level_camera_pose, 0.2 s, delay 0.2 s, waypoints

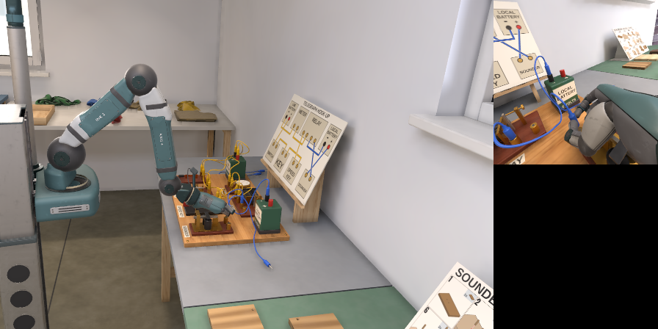R -16 682 1424, 53 60 60, 76 -1 -65, 2, tips 18 34 106, 18 57 109, 7 45 63. Base. Camera 755, 2 33 94, 100 -7 0
R496670606553560560576499435002t500500500i500500500m500500500 B500500500

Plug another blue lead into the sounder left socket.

R495671605553560560576499435000t502512494i503486491
